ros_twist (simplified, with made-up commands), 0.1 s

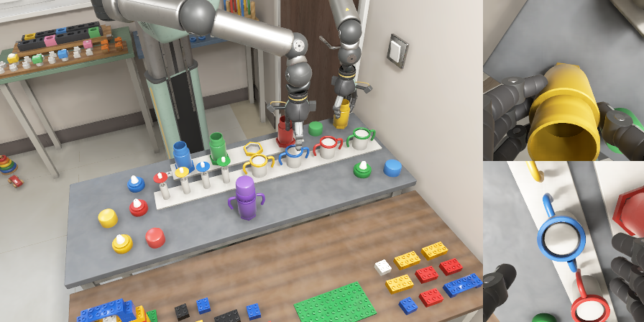R 602 77 133, 0 0 -100, -80 60 0, 86, tips 0 -53 145, 23 51 147, 0 51 147, -23 51 146. L 558 363 74, 0 0 -100, 27 -96 1, 49, tips 0 35 144, 23 -23 145, 0 -32 147, -23 -22 145. Base. Camera 1294 -616 933, -61 41 -68, 61 79 -7

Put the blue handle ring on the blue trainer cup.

right_twist: {linear: {x: 0.008, y: -0.010, z: -0.060}, angular: {x: 0.03, y: 0.00, z: 0.53}}
right_gripper: {position: 0.087}
right_thumb: {thumb_x: 0.000, thumb_y: 0.000, thumb_z: 0.000}
right_index: {index_x: 0.000, index_y: 0.000, index_z: 0.000}
right_middle: {middle_x: 0.000, middle_y: 0.000, middle_z: 0.000}
right_ring: {ring_x: 0.000, ring_y: 0.000, ring_z: 0.000}
left_twist: {linear: {x: 0.000, y: 0.000, z: 0.000}, angular: {x: 0.00, y: 0.00, z: 0.00}}
left_gripper: {position: 0.034}
left_thumb: {thumb_x: 0.000, thumb_y: 0.000, thumb_z: 0.000}
left_index: {index_x: 0.000, index_y: 0.000, index_z: 0.000}
left_middle: {middle_x: 0.000, middle_y: 0.000, middle_z: 0.000}
left_ring: {ring_x: 0.000, ring_y: 0.000, ring_z: 0.000}
cmd_vel: {linear: {x: 0.000, y: 0.000}, angular: {z: 0.00}}
